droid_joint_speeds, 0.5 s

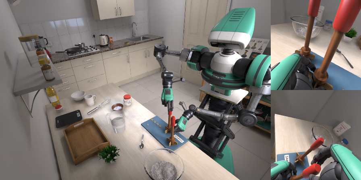R joints 118 60 -121 123 82 -39 23, 442 -115 230, -2 3 -100, 72 69 1, 19, tips 13 30 124, 23 64 125, 6 63 125, -10 43 56, -22 42 51. L joints 17 7 -65 92 -41 -67 136, 437 -113 37, 51 -56 -65, -74 -67 -1, 20, tips 16 -23 124, 17 -72 125, 6 -45 63, -10 -43 56, -22 -41 51. Torso joints 293. Base. Camera 1086 430 855, -49 -72 -49, -79 60 -8

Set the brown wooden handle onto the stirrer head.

[-0.29, -0.39, 0.37, 0.13, -0.73, -1.29, 2.31, 0.96, 0.003, 0.000, 0.000, 0.000, 0.000, 0.000, 0.000, 0.000, 0.000, 0.000, 0.000, 0.000, 0.000, 0.000, 0.000, -0.01, 0.00, 0.01, 0.00, 0.00, 0.01, 0.00, 0.95, 0.000, 0.000, 0.000, 0.000, 0.000, 0.000, 0.000, 0.000, 0.000, 0.000, 0.000, 0.000, 0.000, 0.000, 0.000, 0.000, 0.000, 0.000, 0.000]
